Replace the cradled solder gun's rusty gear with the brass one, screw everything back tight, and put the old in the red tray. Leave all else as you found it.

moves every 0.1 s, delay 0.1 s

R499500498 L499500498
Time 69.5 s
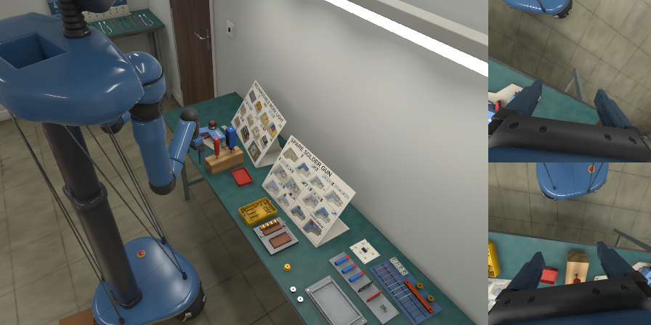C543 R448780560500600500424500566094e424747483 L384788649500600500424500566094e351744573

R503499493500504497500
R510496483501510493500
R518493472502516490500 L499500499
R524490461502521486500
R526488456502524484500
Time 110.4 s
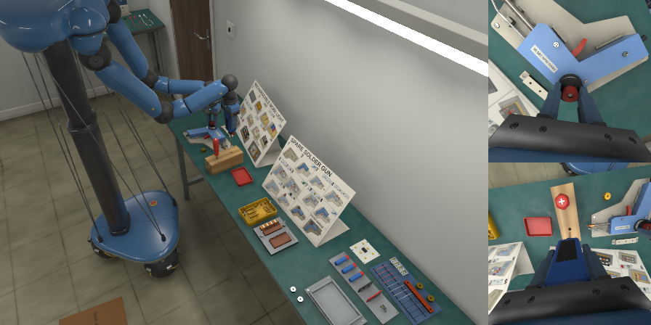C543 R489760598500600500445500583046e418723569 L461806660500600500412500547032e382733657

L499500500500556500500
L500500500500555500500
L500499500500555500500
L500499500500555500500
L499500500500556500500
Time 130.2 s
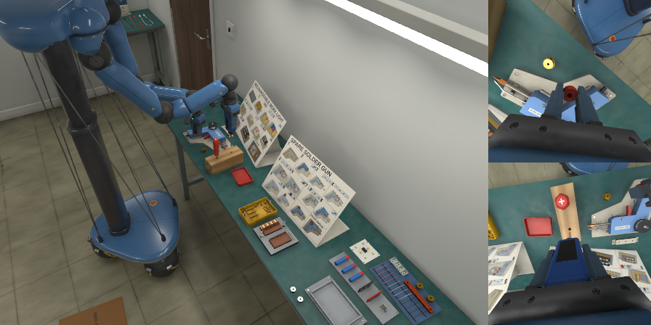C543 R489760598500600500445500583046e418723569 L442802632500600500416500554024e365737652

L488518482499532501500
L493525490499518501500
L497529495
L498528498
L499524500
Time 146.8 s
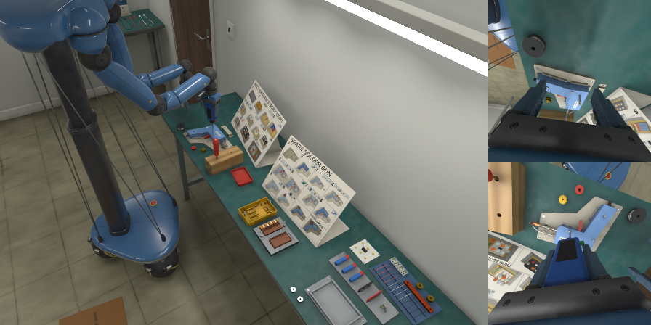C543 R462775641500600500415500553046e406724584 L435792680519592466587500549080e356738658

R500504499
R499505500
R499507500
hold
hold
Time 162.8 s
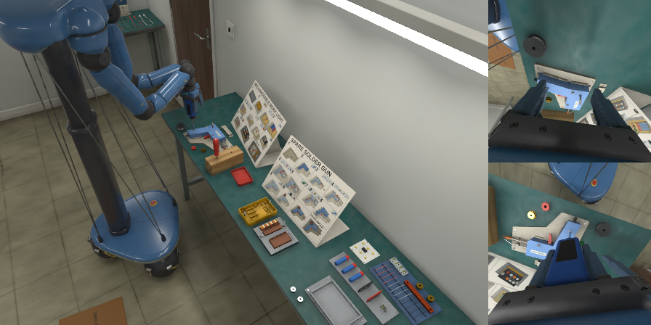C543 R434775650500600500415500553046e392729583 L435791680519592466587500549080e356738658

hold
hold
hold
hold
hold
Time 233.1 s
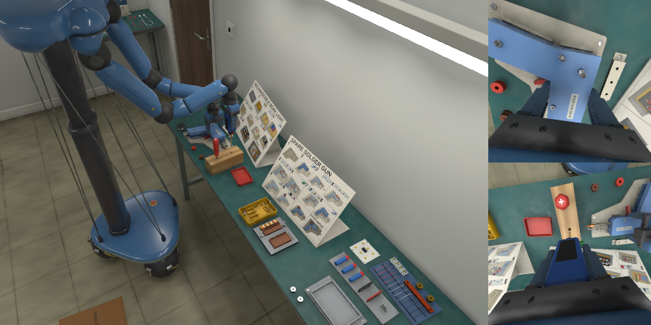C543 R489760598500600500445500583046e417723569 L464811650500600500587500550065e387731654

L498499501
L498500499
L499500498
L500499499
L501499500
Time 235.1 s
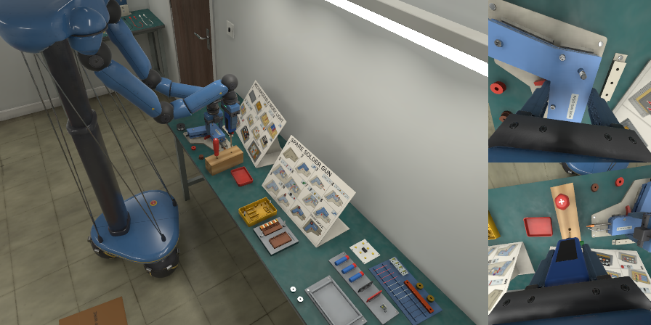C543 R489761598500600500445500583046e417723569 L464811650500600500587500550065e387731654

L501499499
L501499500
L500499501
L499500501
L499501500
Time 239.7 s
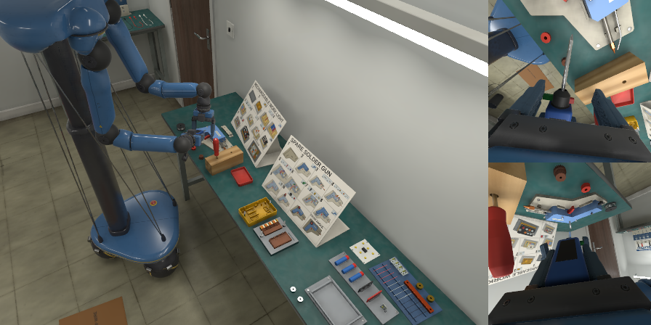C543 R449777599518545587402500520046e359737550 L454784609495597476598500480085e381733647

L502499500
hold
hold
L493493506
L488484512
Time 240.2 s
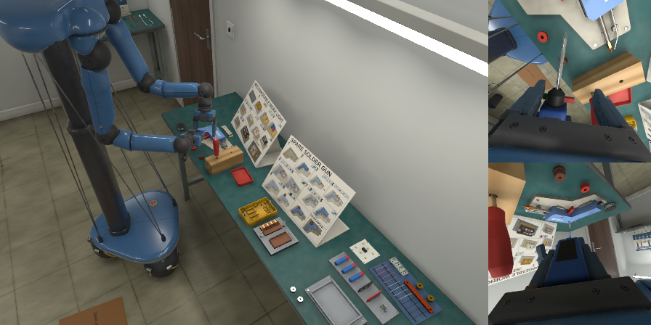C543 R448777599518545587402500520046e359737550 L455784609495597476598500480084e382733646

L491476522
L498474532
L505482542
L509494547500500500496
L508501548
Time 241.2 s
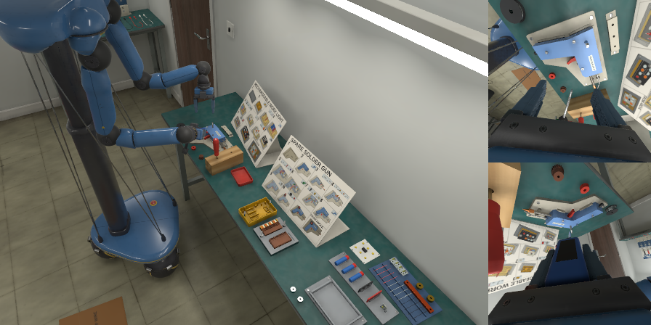C543 R450775605516560579403495523046e361738549 L451778650501596472600498498080e374735658

R515485541472507512500 L479518541497479499500
R516484541472508512500 L479518540496479500500
R516484541471509511500 L479519540495479500500
R515483540471510510500 L479518539495481499500
R514483537471510509500 L483513531496485500500
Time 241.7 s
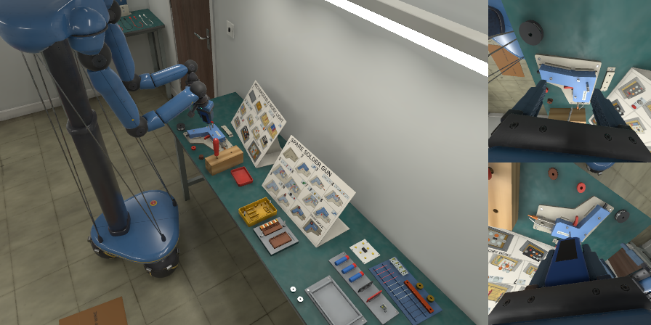C543 R459768628507594533409492541046e388736561 L440788673515593467593499537080e359738659

R511487533473510507500 L488509520497489500500
R507501522483506504500 L494504510
R503515511494502501500
R501519502
R501514498 L500499498
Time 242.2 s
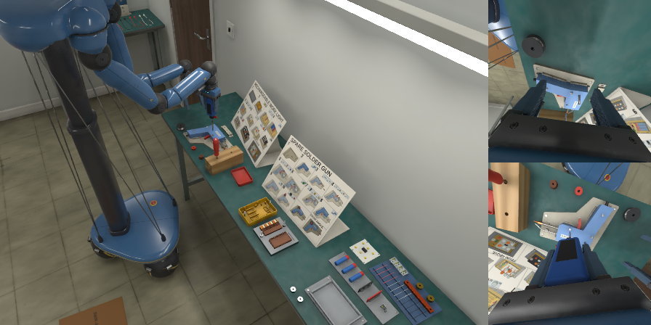C543 R463769641500600499415500553046e407723585 L435792681519592466587500549080e356738658

R500508498
hold
hold
hold
hold
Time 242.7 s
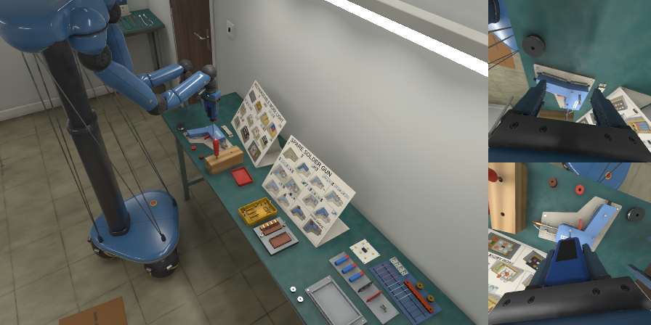C543 R463772641500600500415500553046e406723585 L435792681519592466587500549080e356738658

hold
hold
hold
R499501500
R498503501
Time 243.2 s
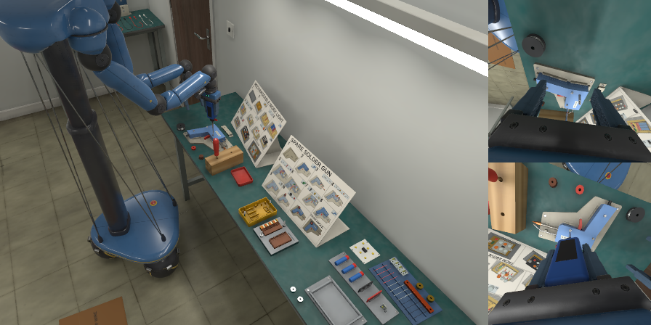C543 R463772641500600500415500553046e406723585 L435792680519592466587500549080e356738658

R498502501
R499500500
hold
hold
R499500499
R499502499
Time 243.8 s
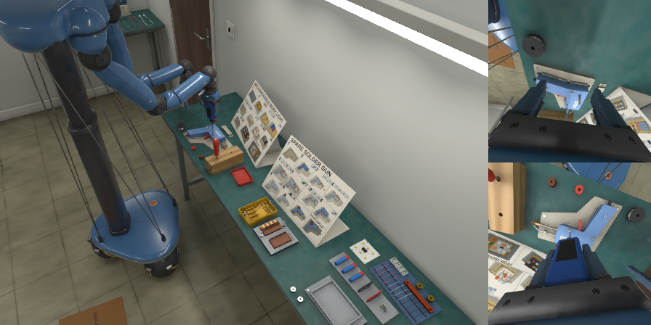C543 R462774641500600500415500553046e406723585 L435792681519592466587500549080e356738658

R499503499
R500504499
R500505499
R499507500
L500500500
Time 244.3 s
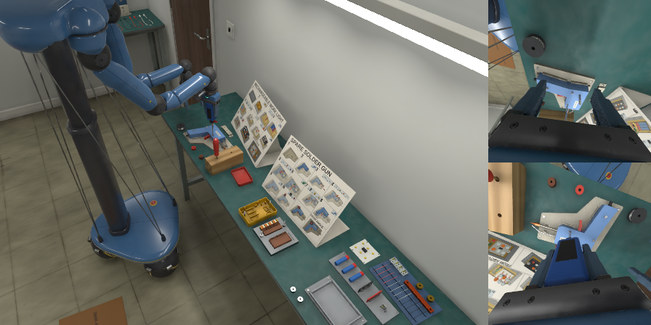C543 R462775641500600500415500553046e406723585 L435791680519592466587500549080e356738658

hold
R500507499500500501500
hold
hold
hold
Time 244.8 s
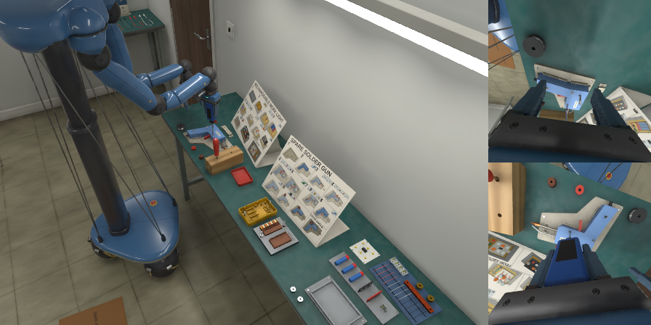C543 R462775641500600500415500553046e406723585 L435791680519592466587500549080e356738658

hold
hold
hold
hold
hold
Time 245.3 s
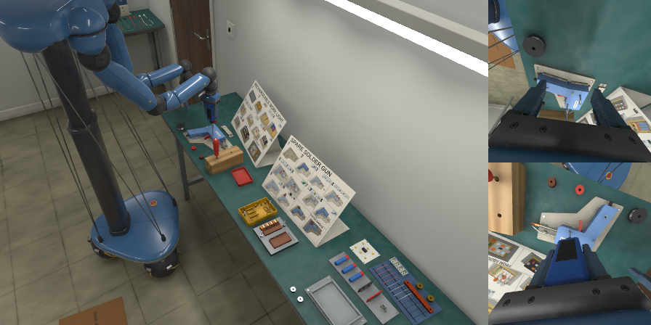C543 R462775641500600500415500553046e406723585 L435791680519592466587500549080e356738658

hold
R500506499
hold
hold
R499506500
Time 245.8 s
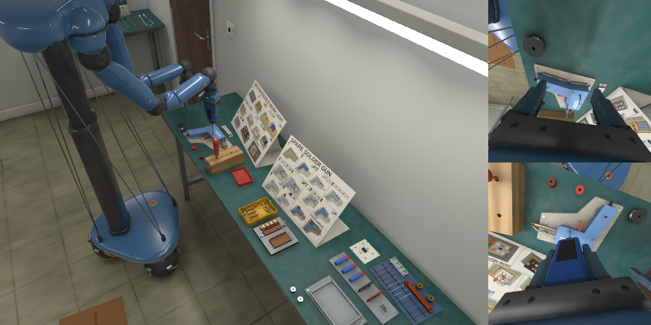C543 R462775641500600500415500553046e406723585 L435791680519592466587500549080e356738658

hold
hold
R500506499
hold
hold
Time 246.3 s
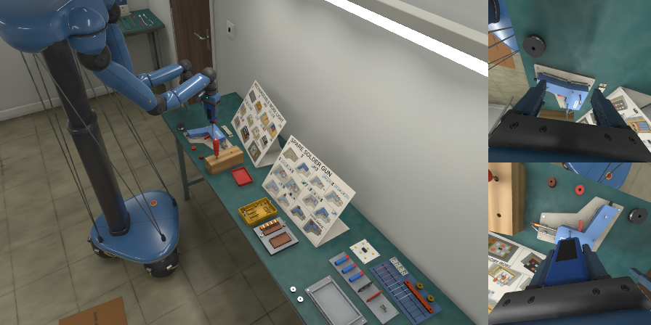C543 R462776641500600500415500553046e406723585 L435791680519592466587500549080e356738658

hold
R499506499
hold
hold
hold
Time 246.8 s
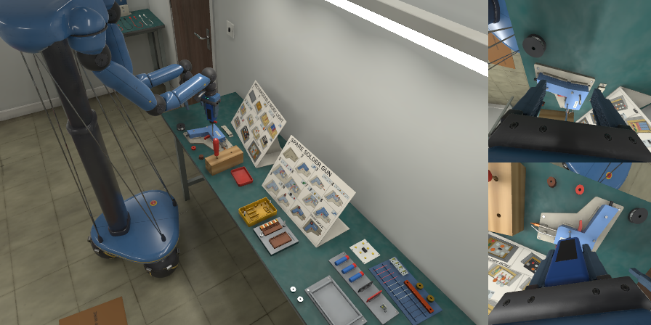C543 R462776641500600500415500553046e406723585 L435791680519592466587500549080e356738658

hold
R500506500
hold
hold
hold
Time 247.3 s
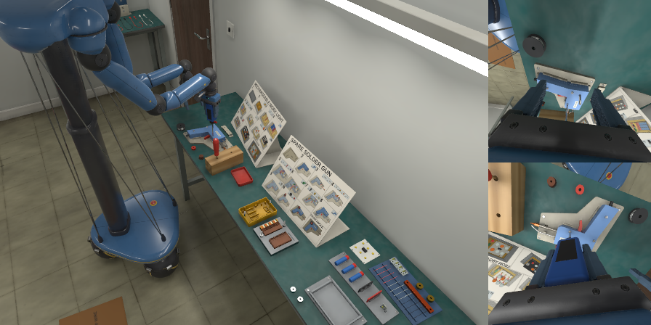C543 R462776641500600500415500553046e406723585 L435791680519592466587500549080e356738658

hold
R499506499
hold
hold
hold
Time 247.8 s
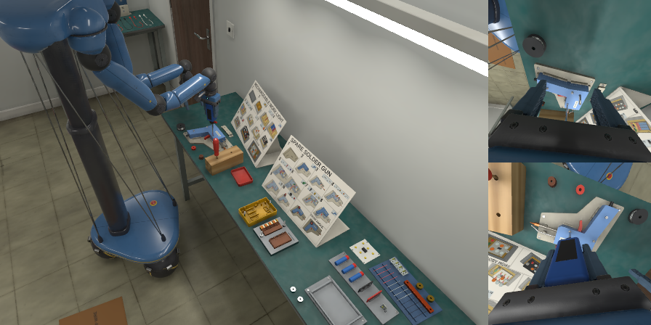C543 R462776641500600500414500552046e406723585 L435791680519592466587500549080e356738658

hold
hold
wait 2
R500507499
hold
hold
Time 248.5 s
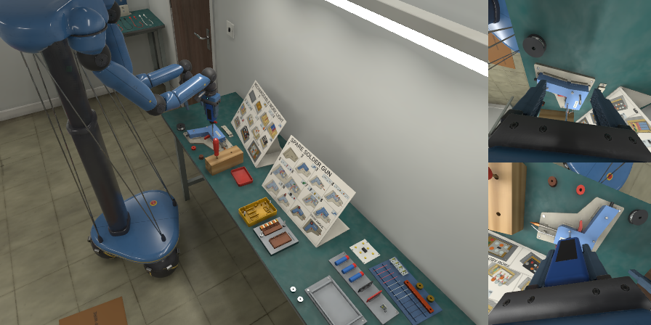C543 R462776641500600500414500551046e406723585 L435791680519592466587500549080e356738658

R500502499
R500499499500501500500
R500498499500498500500
R499498500500495500500
R499498500500496500500
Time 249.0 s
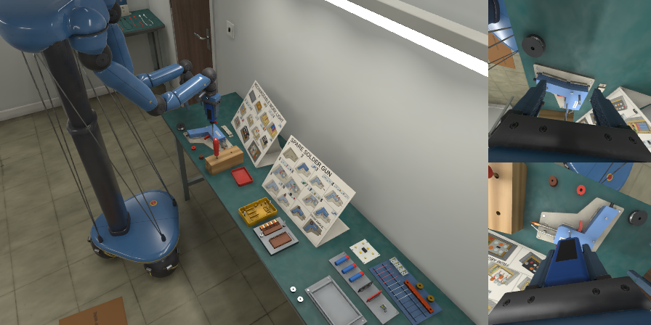C543 R462776641500600500413500550046e405724584 L435792681519592466587500549080e356738658

R499498500500498500500
hold
hold
R500496500
R500494500
R499490501
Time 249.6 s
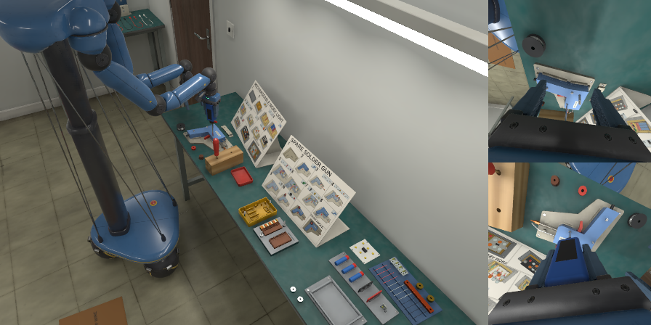C543 R462776641500600500412500547046e406724584 L435791681519592466587500549080e356738658

R497487504
R490490518500502500500
R483496533500504500500
R479499540500504500500
R480499539500504500500
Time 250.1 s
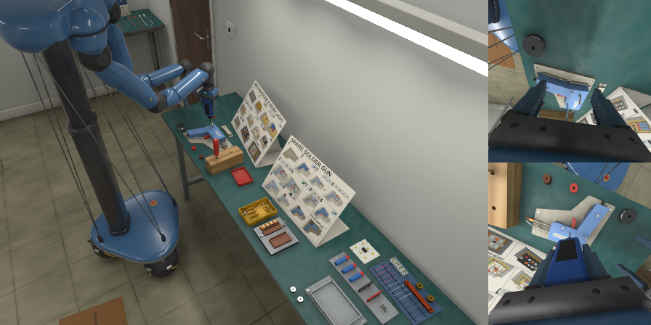C543 R458772648500600500413500549046e405721589 L435791680519592466587500549080e356738658

R487502525
R495505510
R498504501
R500500499
hold
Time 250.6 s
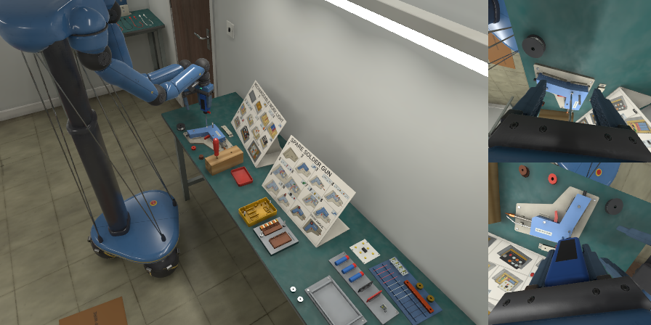C543 R452774660500600500415500552046e405718596 L435792681519592466587500549080e356738658

hold
hold
R500500501
R501502501
R501503500
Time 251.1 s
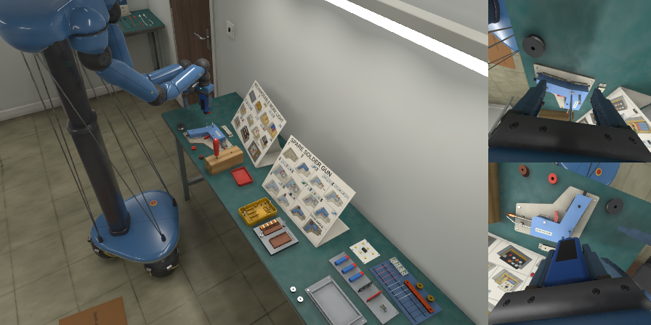C543 R452774660500600500415500552046e405718596 L435792681519592466587500549080e356738658

R500504500
R499505500
R499506500
hold
hold
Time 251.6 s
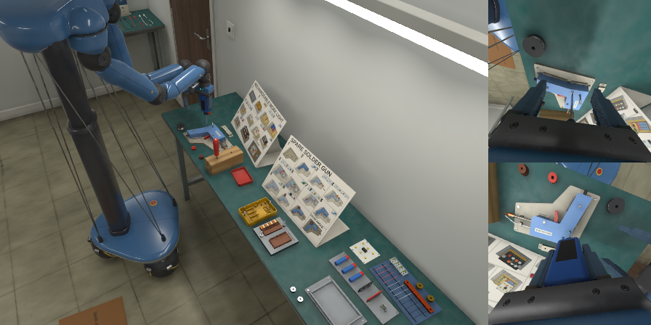C543 R453775660500600500415500552046e405717596 L435791680519592466587500549080e356738658

hold
R500506500
hold
hold
hold
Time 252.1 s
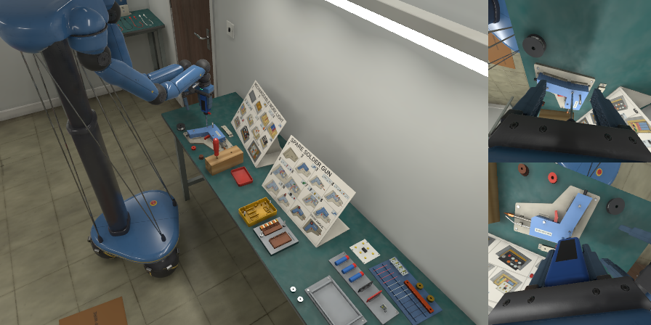C543 R453775660500600499415500552046e405717597 L435791680519592466587500549080e356738658

hold
R499506500
hold
R500506500
hold
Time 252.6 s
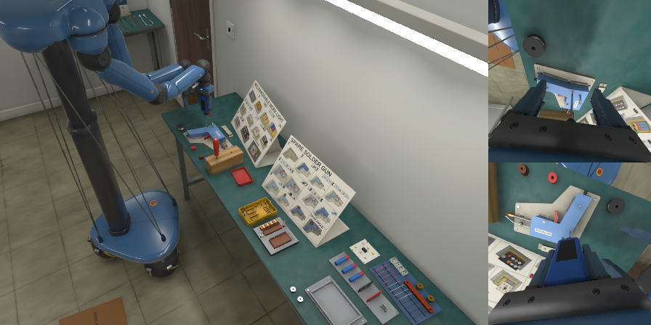C543 R453775660500600499415500552046e405717597 L435791680519592466587500549080e356738658

hold
hold
hold
R499506500
hold
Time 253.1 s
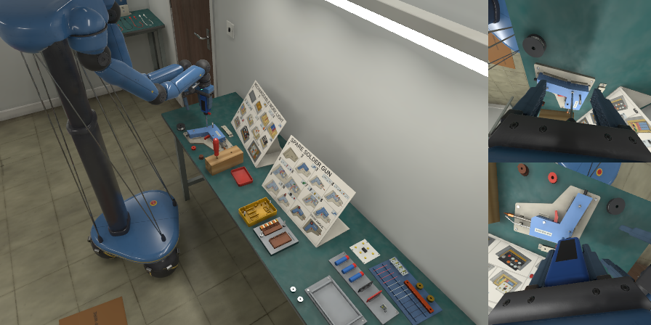C543 R453776660500600499415500552046e405717597 L435791680519592466587500549080e356738658

hold
R500506499
hold
hold
hold
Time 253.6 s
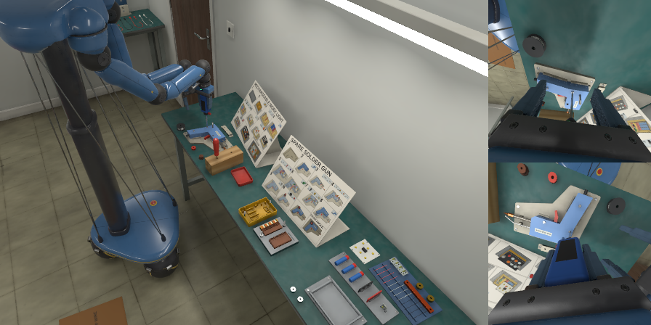C543 R453776660500600499415500552046e405717596 L435791680519592466587500549080e356738658

hold
R499506500
hold
hold
hold
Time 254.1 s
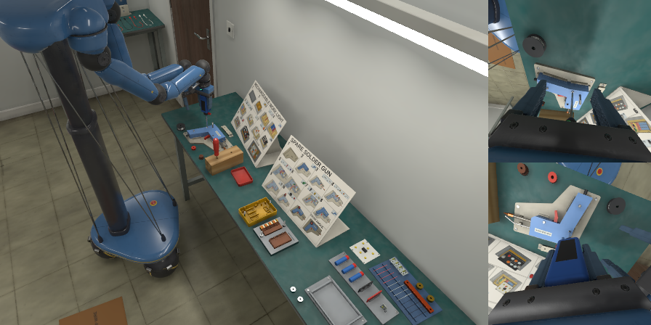C543 R453776660500600499415501552046e405717597 L435791680519592466587500549080e356738658

R500506500
hold
hold
hold
hold
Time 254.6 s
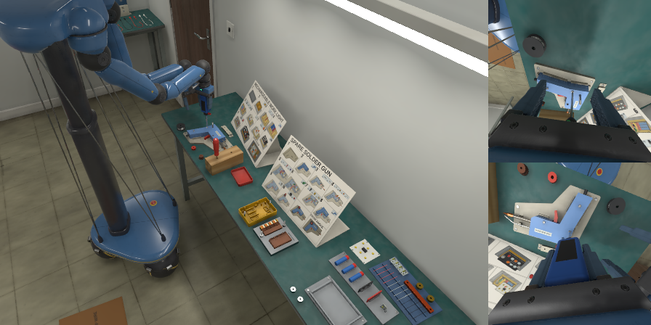C543 R453776660500600499415500552046e405717597 L435791680519592466587500549080e356738658

hold
hold
R499506500
hold
hold
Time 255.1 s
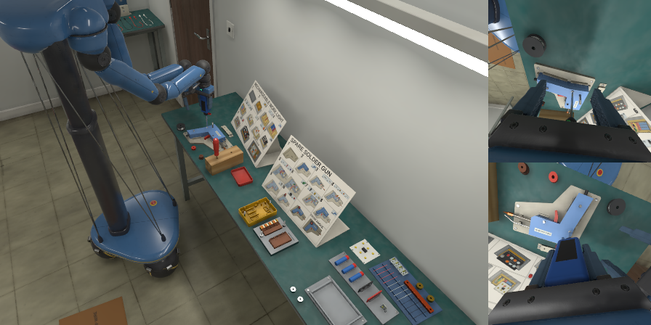C543 R453776660500600499414500551046e405717597 L435791680519592466587500549080e356738658

R499507500
hold
hold
R499502500
R499499499
R500498500501499500500
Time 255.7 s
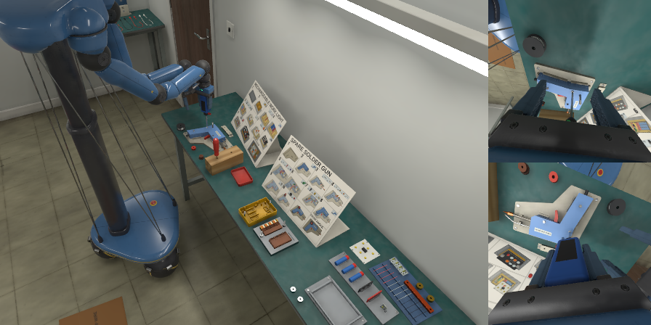C543 R453776660500600499414500551046e405717596 L435791680519592466587500549080e356738658

R500498500501495500500
hold
hold
hold
hold
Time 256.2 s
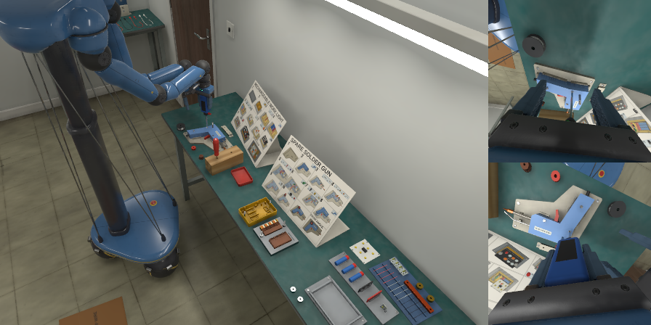C543 R453776660500600500412500547046e405718596 L435791680519592466587500549080e356738658

R500496501
R499494500
R498490499
R495488497
R483490491500501500500
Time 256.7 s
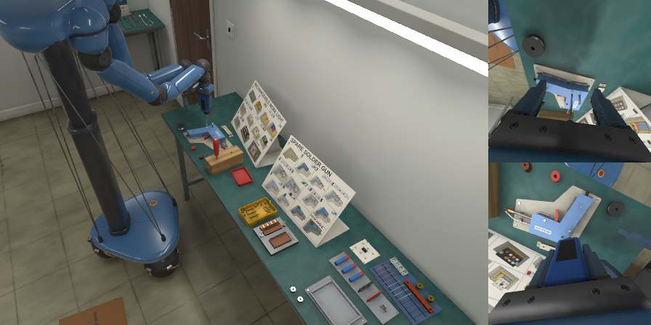C543 R453774660500600500412500547046e405718596 L435792681519592466587500549080e356738658

R468496483500503500500
R461500479500505500500
R462500480499504500500
R476503487499503501500
R490506495
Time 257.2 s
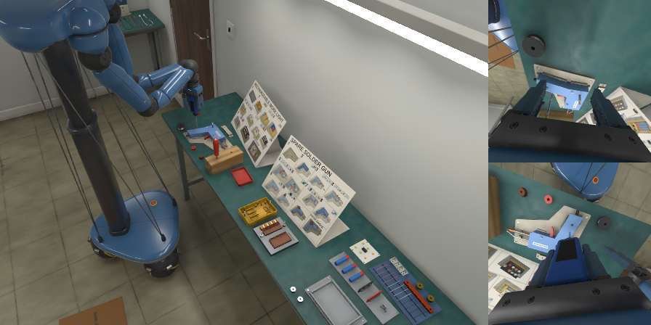C543 R439771653501600501414500551046e394727586 L435792681519592466587500549080e356738658

R498505499
hold
hold
hold
hold
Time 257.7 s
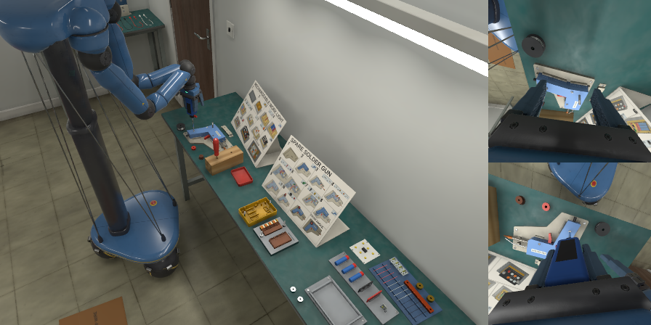C543 R435774650499600500415500553046e392729584 L435792681519592466587500549080e356738658

hold
hold
R501501501
R501502500
R500503500
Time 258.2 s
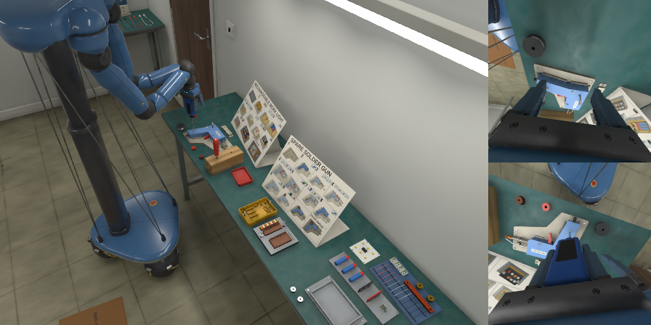C543 R435774650500600500415500553046e392728584 L435792680519592466587500549080e356738658

R500504500
R500505500
R500507499
hold
hold
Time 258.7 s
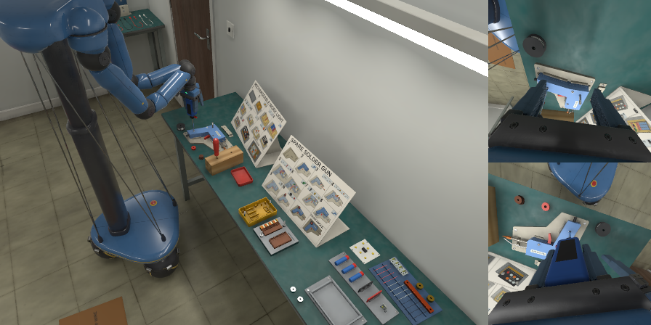C543 R435775651500600500415500553046e393728584 L435791680519592466587500549080e356738658

hold
hold
hold
R500507499
hold
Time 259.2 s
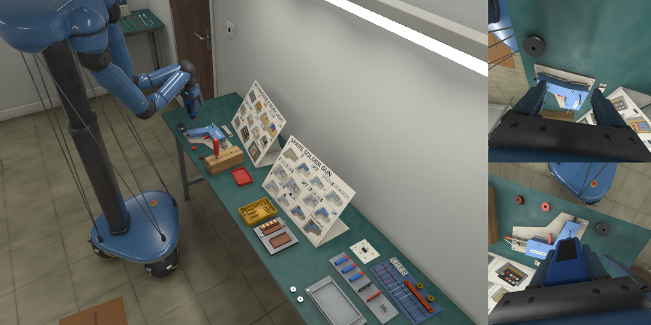C543 R435775651499600500415500553046e393728584 L435791680519592466587500549080e356738658

hold
hold
R500507500
hold
hold
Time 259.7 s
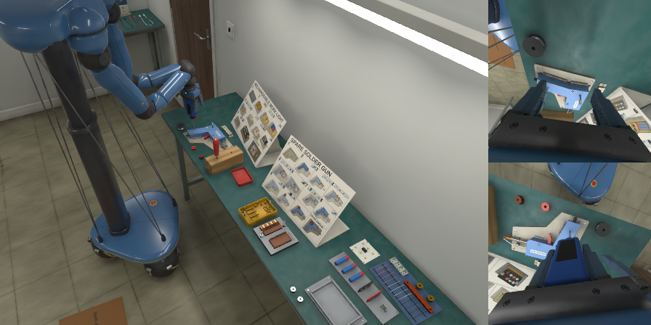C543 R435775651499600500415500553046e393728584 L435791680519592466587500549080e356738658

hold
hold
hold
R500507499
hold
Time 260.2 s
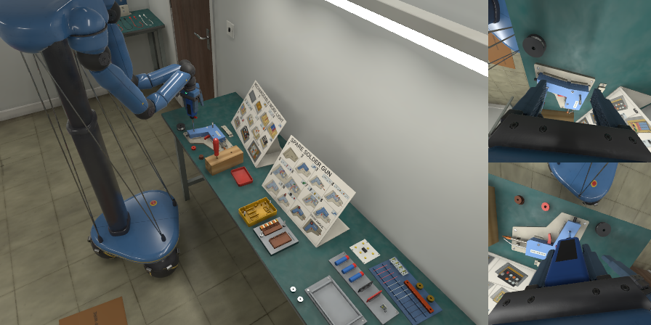C543 R435775651499600499415500553046e393728584 L435791680519592466587500549080e356738658

hold
hold
hold
hold
hold
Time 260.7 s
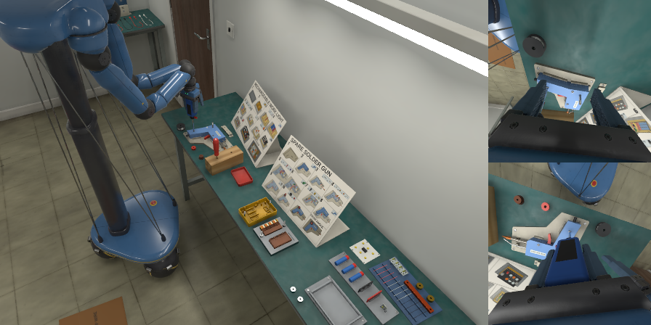C543 R435776651499600500415500553046e393728584 L435791680519592466587500549080e356738658

hold
hold
R500506499
hold
hold
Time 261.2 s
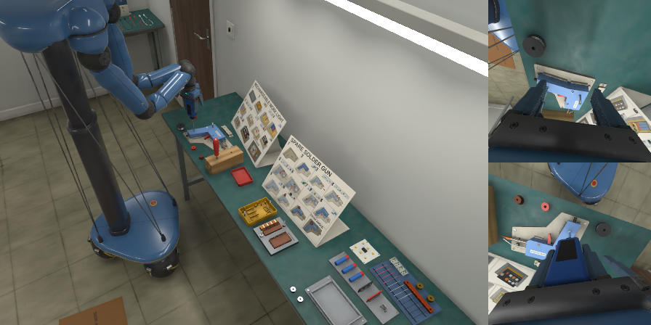C543 R435776651499600500415500553046e393728584 L435791680519592466587500549080e356738658

R500506500
hold
hold
hold
R500506499
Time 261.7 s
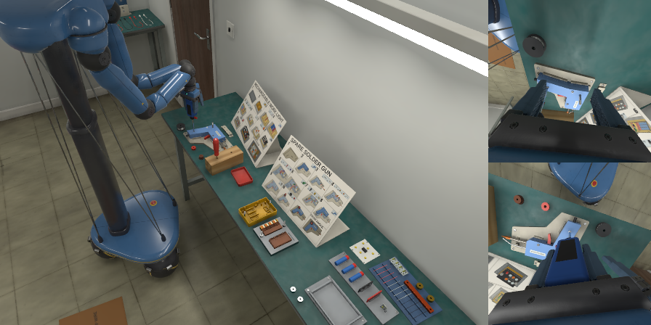C543 R435776651499600500415500552046e393728584 L435791680519592466587500549080e356738658

hold
hold
hold
hold
hold
